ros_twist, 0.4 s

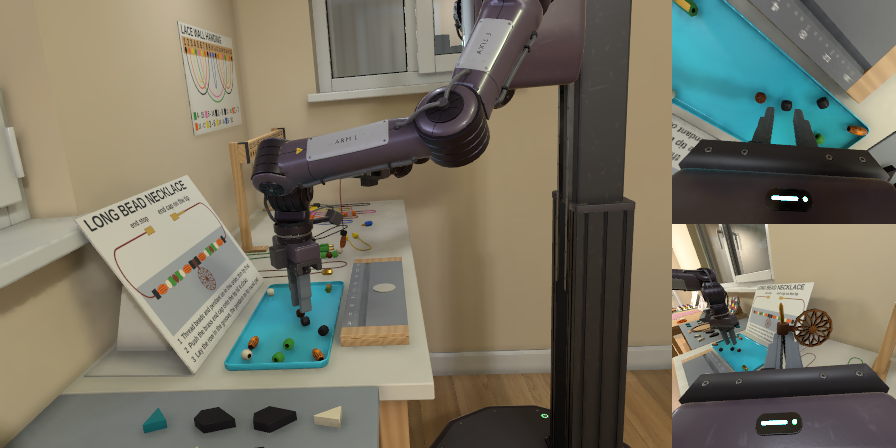R 431 -174 217, 71 71 1, 71 -71 -1, 4. L 483 250 51, 1 -1 -100, -55 84 -1, 26. Base. Camera 305 1141 417, 11 -96 -24, -99 -9 -8

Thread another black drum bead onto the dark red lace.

right_twist: {linear: {x: 0.000, y: 0.000, z: 0.000}, angular: {x: 0.00, y: 0.00, z: 0.00}}
right_gripper: {position: 0.000}
left_twist: {linear: {x: -0.002, y: 0.000, z: -0.002}, angular: {x: 0.02, y: 0.00, z: 0.01}}
left_gripper: {position: 0.026}
cmd_vel: {linear: {x: 0.000, y: 0.000}, angular: {z: 0.000}}
